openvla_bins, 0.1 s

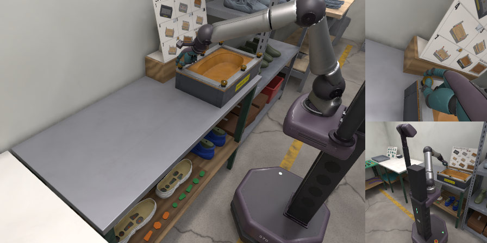R 20 -244 1168, -7 76 64, -42 -60 68, 0, tips 33 78 95, 37 112 119, 5 40 64, -10 38 58, -22 38 54. Base. Camera 1509, 7 -77 -64

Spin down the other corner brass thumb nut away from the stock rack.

133 130 126 128 128 128 0 128 128 128 127 130 128 128 128 128 128 128 128 128 128 128 128 128 128
